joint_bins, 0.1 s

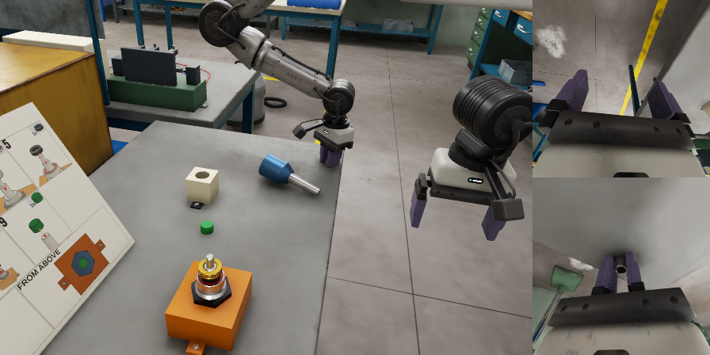R joints -3 56 -87 125 -1 -69 -47, 37 -235 814, 0 0 -100, -71 -71 0, 17. L joints 46 9 -70 90 46 -98 70, 447 -35 968, 0 0 -100, 0 -100 0, 94. Torso joints 511. Camera 960 -215 1319, -83 -17 -53, -23 97 4

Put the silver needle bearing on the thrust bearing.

129 130 128 133 129 125 127 1 128 128 128 128 128 128 128 255 128
